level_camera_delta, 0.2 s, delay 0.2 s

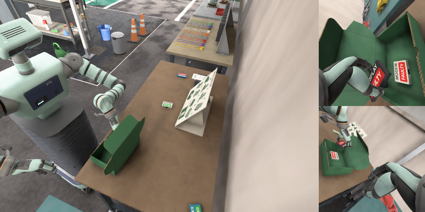R -408 655 257, 28 96 4, 95 -28 10, 26, tips 12 20 105, 18 59 105, 3 58 105. L -180 770 528, 35 92 14, -37 0 93, 52, tips 13 -6 105, 18 -71 105, 3 -71 105. Base. Camera 1695, 3 72 69, 100 -4 0

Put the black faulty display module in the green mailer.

R500500500500500500501t500500500i500500500m500500500 L453508415500517501485t500496500i500501500m500503500 B500500500
